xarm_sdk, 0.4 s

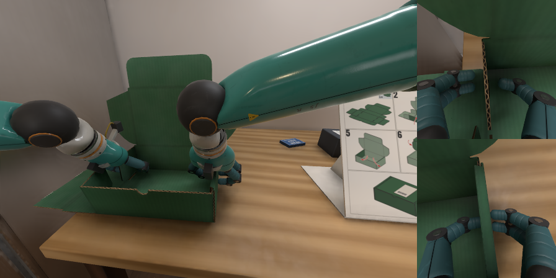R 515 38 27, 51 -3 -86, -5 -100 1, 10, tips 0 -13 129, 12 14 130, -12 15 131. L 534 280 20, 63 -4 -77, -7 -100 -1, 36, tips 0 27 129, 12 -26 131, -12 -26 131. Base. Head 8 23. Camera 200 12 269, 91 13 -39, 14 -99 0
right.set_servo_cartesian([514.6, 37.9, 26.9, 179.5, -30.4, -2.7])
right.set_gripper_position(71)
right.move_thumb(0.0, -13.2, 128.8)
right.move_index(11.5, 13.7, 130.3)
right.move_middle(-11.5, 15.0, 130.8)
left.set_servo_cartesian([533.6, 279.8, 19.6, -179.3, -39.3, -4.3])
left.set_gripper_position(242)
left.move_thumb(0.0, 27.1, 129.2)
left.move_index(11.5, -25.8, 130.6)
left.move_middle(-11.5, -26.1, 130.6)
base.move(0.0, 0.0, 0.0)
head.move(8.0, 23.0)

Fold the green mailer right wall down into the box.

right.set_servo_cartesian([513.5, 38.9, 25.9, 180.2, -30.8, -2.6])
right.set_gripper_position(21)
right.move_thumb(0.0, -8.8, 127.6)
right.move_index(11.5, 10.8, 129.4)
right.move_middle(-11.5, 11.9, 130.2)
left.set_servo_cartesian([532.7, 280.1, 17.3, -179.4, -39.1, -4.3])
left.set_gripper_position(243)
left.move_thumb(0.0, 27.4, 129.7)
left.move_index(11.5, -25.8, 130.3)
left.move_middle(-11.5, -26.4, 130.6)
head.move(7.8, 23.0)
